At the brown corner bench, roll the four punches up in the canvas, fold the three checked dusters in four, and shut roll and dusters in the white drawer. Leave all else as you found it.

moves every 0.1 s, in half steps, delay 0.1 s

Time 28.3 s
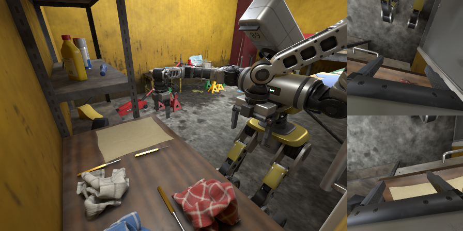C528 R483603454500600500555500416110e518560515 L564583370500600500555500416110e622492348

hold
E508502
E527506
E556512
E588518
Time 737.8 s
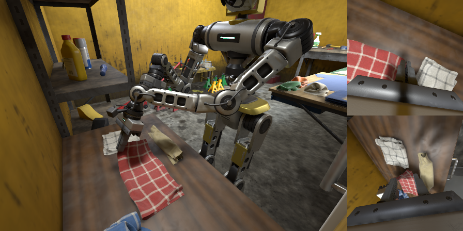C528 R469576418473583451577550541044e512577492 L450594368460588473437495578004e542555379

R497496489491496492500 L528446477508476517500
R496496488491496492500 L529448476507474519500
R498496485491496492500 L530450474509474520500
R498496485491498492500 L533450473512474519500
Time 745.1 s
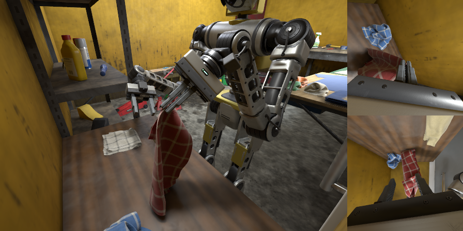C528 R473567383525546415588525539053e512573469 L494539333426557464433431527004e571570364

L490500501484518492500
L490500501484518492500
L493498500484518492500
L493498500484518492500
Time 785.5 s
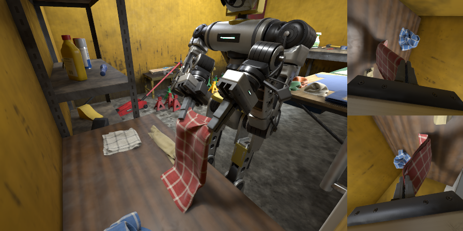C528 R507561358465561429569568524003e508565455 L523554334441571462441429461004e579578381

R524530515505498491500 L524530515505500491500
R521530515505498491500 L522530514505500491500
R519530514507498493500 L520530513506500490500
R519532514508496491500 L519532514506500490500
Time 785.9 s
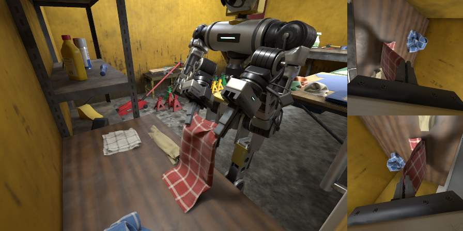C528 R512566361469565430572564528003e510568458 L528560337445575464437434459004e583580383

R519534511509496489500 L519534511506500490500
R516534512506498490500 L519534511507500488500
R516534512506498490500 L517536510507500488500e514502516
R515534509509496489500 L515536509507500488500e513502517
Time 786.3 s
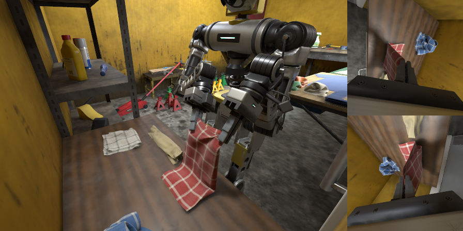C528 R516574363476571434576557532003e512570460 L532567339451581468432442456004e588581386

R514534508509496489500 L515536509507500488500
R510528506505498491500 L512530507505500491500
R507522507503500495500 L507522504504500493500
R502512504502500497500 L503512502
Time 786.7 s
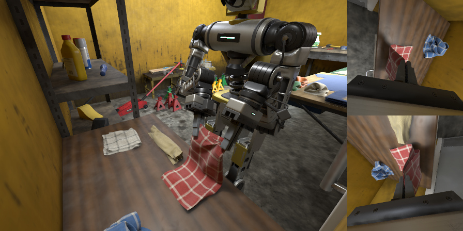C528 R519581365482576437579549537003e514572463 L535575341458586473427450453004e592582389

hold
R500500500
hold
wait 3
R495504497503500499500 L493504496501500498500
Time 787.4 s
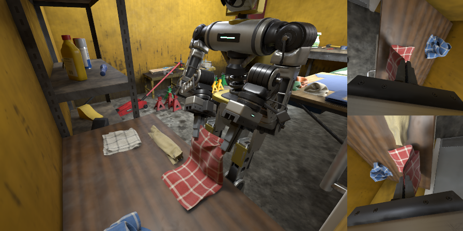C528 R519581365483576437579548537003e514572463 L535575341458587473427450453004e592582390

R488508493504498498500 L486510492502500497500
R482512487504498493500 L479516485504500493500
R479518485505498491500 L474520482505500491500
R479520485505498491500 L472524481507500493500
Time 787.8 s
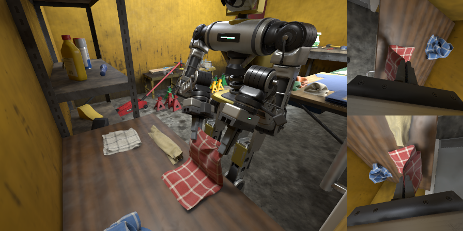C528 R517583364485578439580546539003e513571462 L532577339461588474426453452004e590581387

R479520485505498491500 L474526482506500494500
R479520485505498491500 L474526482504500493500
R478522486507496493500 L475528483505500491500e477494488
R478524486507498493500 L475530483505500491500
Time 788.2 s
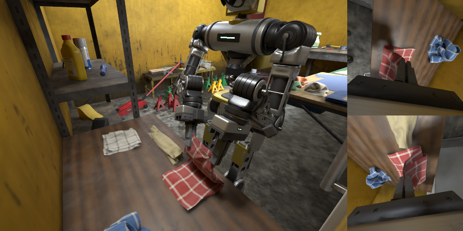C528 R512588360492581442582539542003e511569459 L526583335466591478423460450004e586580383

R480524487505498491500 L475530483505500491500
R481524489505498491500 L477530481505500491500
R481524486505498491500 L478530482505498491500
R482524487507498493500 L482530484505498491500
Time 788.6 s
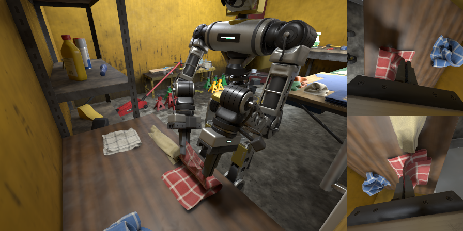C528 R507594357499584446584530546003e509566455 L520591331473595483421468448004e580578379

R485524491507498493500 L484528488505500491500
R485522493508496491500 L484526488504500493500
R488520493508496491500 L486526489504500493500
R488520493510498492500 L486526489504500493500
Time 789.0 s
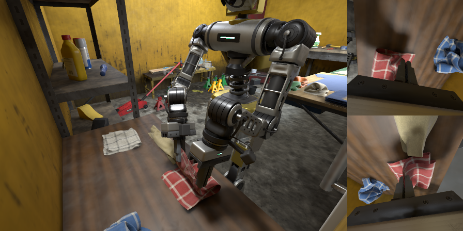C528 R504598355505587451584523549003e508564453 L517596329478597487419474447004e577577377

R487520494510498492500 L487524490503500495500
R490520494510498492500 L489522491501500494500
R490520496510498492500 L491522492502500492500
R491518495509498489500 L491522492504500493500
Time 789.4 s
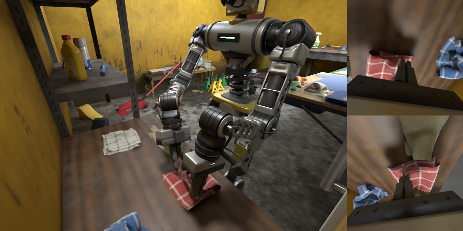C528 R502603353511590457585514551003e508559447 L514601327483598489418480447004e575575375

R493516496509498489500 L493520493503500495500
R497512498509498494500 L496516495502500497500
R497510501505498496500 L497512498502500497500
L498506499
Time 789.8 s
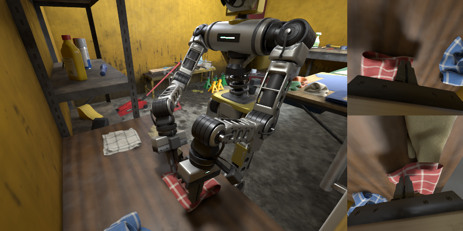C528 R500607352518591463584505553003e508554442 L512606325487599492417485446004e572574373

hold
hold
hold
R497500501502500501510 L501502498500500500504
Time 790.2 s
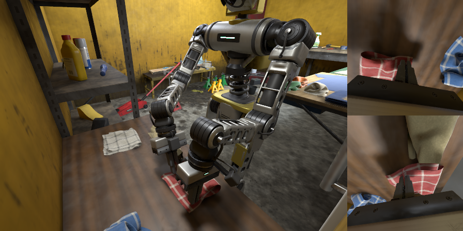C528 R500607352519591464584504554003e508554442 L512607325488599493417486446004e572574373

R497500501502500501508 L499500497500500500508
R498500499 L498500499
R499500497500500500506 L496500500500500500506
R498498496
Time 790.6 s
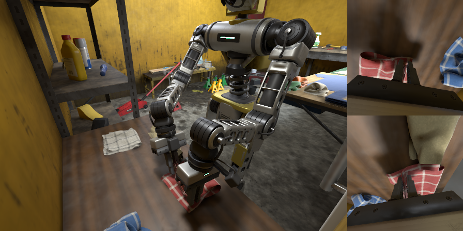C528 R500607352519592465584504554018e508553441 L512607325488599493417486446018e572573372

hold
L498500499
hold
hold
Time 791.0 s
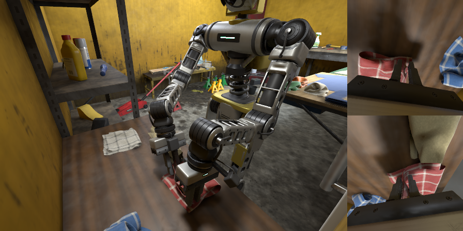C528 R499607352519592465584504554017e508553441 L511607325488599493417486446018e571573372

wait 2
R495500497497500501500 L497498498
R490498494496500502500 L491496495497500501500
R482496491495502504500 L486494492e486494501
R478492489493502507503 L481490489498498503500
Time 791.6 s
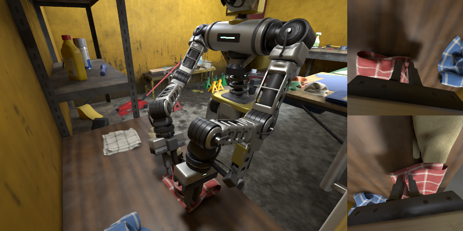C528 R498607351518591463584506554017e507553441 L510606324488599492417485446018e571573372

R474490489494502510500 L480486487496500507500
R472486488493502512500 L481484486496500507503
R476480493491502511500 L484480488495500509500
R479476499489504510500 L489478491495500509500
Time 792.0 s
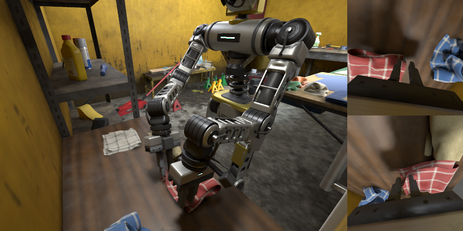C528 R492604348510590458584515552020e506552441 L506603321483598489418480446021e568571371

R485474509487504506500 L493476496495498509500
R484472518485502505505 L495474497494498510503
R481466528484500504500 L494476499494498510500
R475462536484500504500 L493474500494498510500
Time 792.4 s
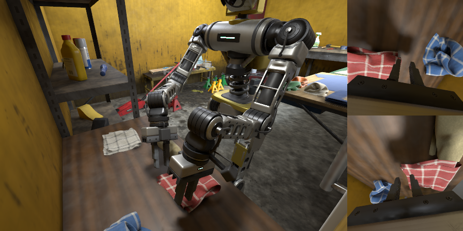C528 R488598351505586448584524548025e504557448 L504598320477596484420472447024e568572371

R472458546485502502500 L495470501494498510500
R470454552485502502504 L495468501494498510504
R468450560484502504500 L495468501495498509500
R466450563484500504500 L495468501495500509500
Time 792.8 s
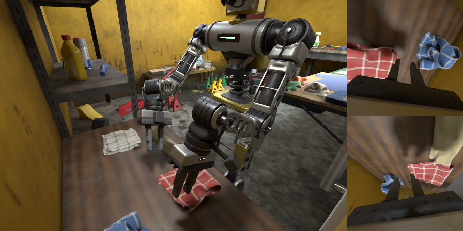C528 R482588362502578438584532543029e499563461 L503591320470593480424463447028e569572372

R473458556487500502500 L496472502495500509500
R481468542492500502500 L497480501497498505500
R489484522 L498490499
R496496507 L500496500
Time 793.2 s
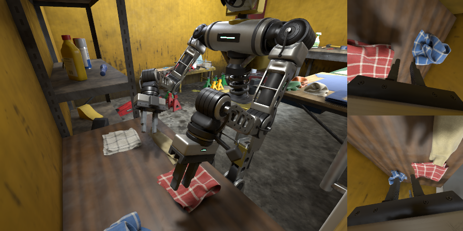C528 R477579373500573432583538540029e496566474 L502586320465591476426458447028e569572373

hold
L500500500
L498500499502500501500
L500500493503494502500
L499502486507488504503
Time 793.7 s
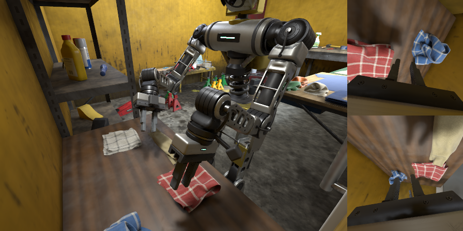C528 R477579373500573432584538540029e496566475 L502585320465591477427458447028e569572372

L497502477510478506500e480492502
L496502472514472508500
L497504470515470507500
L495504469515470507503
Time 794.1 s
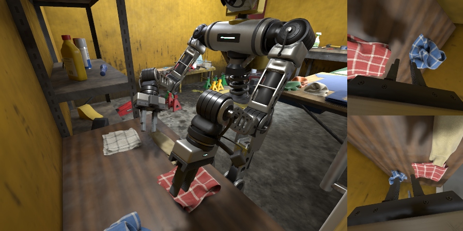C528 R477580373500573432584538540029e496566475 L502586316464591479437460434031e565571372

L495504469514470508500
L494506471515470509500
L493508470516470508500
L493508470515470507503
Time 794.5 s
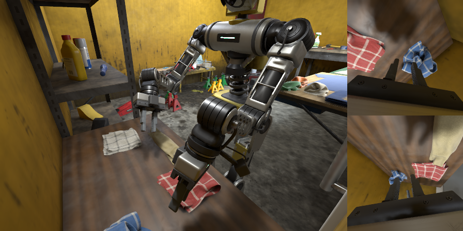C528 R477579373500573432584538540029e496566475 L501587309464591481456466417034e561568370

L494510468515470507500
L493510470515470507500
L493510470515470507500
L490512470515470507500
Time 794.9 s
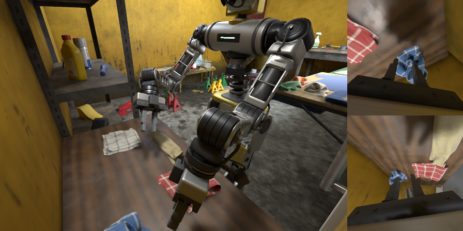C528 R477579373500573432584538540029e496566475 L499589302463592484479475406037e557563367

L491518469516470505500
L490526466518470502503
L490532466519470500500
L489536468518470502500
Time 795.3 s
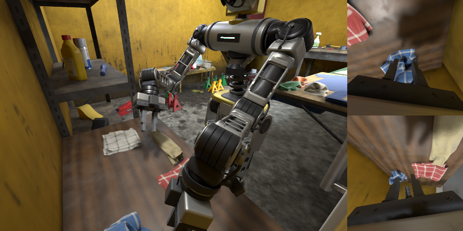C528 R477579373500573432584538540029e496566475 L497593295464592487502487401039e554558362

L490538475516470500500
L490536482516472500500
L490532489512484500500
L491528492
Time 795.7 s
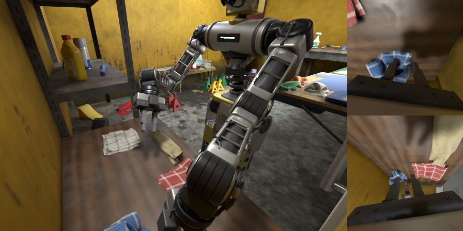C528 R477579373500573432584538540029e496566475 L494603289466594493525502403040e552549353

L492522498
L496514500
L497508501
hold
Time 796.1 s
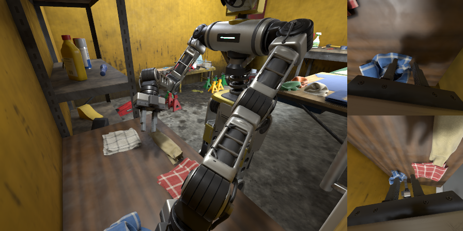C528 R477579373500573432584538540029e496566475 L493607289466594493526502403040e552547352

L500500500
hold
hold
L500506500
L503512499498498499500
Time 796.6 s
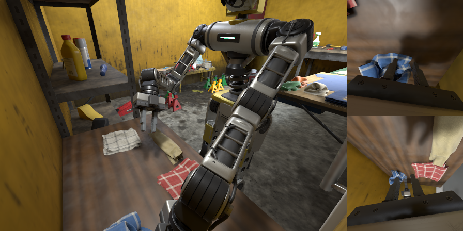C528 R477579373500573432584538540029e496566475 L493607289466594493526502403040e552547351

L504512498
L501512498
L501508498
hold
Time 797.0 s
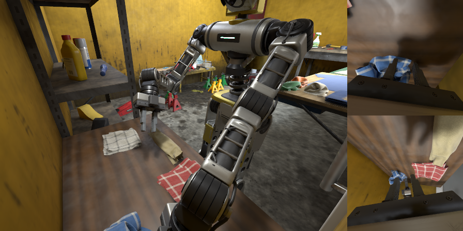C528 R477579373500573432584538540029e496566475 L493610289466594492527501404040e553547351

hold
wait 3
L497502501
L497504501
L498506499
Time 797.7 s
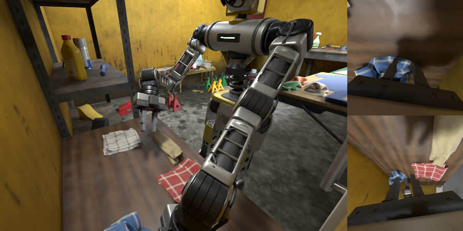C528 R477579373500573432584538540029e496566475 L493610289466594492527501404040e553547351

L498508499
L498508499
R498500499
hold
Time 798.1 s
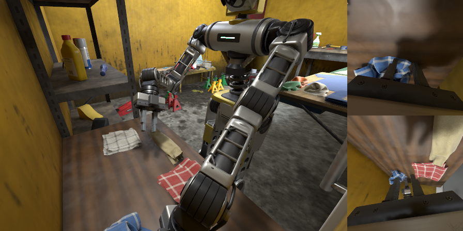C528 R477579373500573432583538540029e496566475 L492611288466594492527501404040e553545350

L500508500501500498495
hold
L501508498500500500494
L502508497
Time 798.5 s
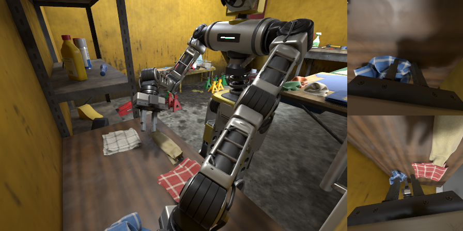C528 R477579373500573432584538540029e496566475 L492611288466594493527502404035e552544349

L502508497498500499495
hold
L503510499499500497494
L504510498
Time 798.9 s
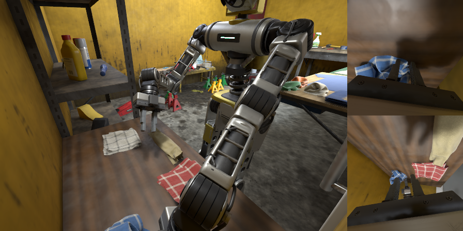C528 R477579373500573432584538540029e496566475 L492611288466594492527502404026e553544349

L503510495500500500495
hold
L504510498501500498495
L504508498
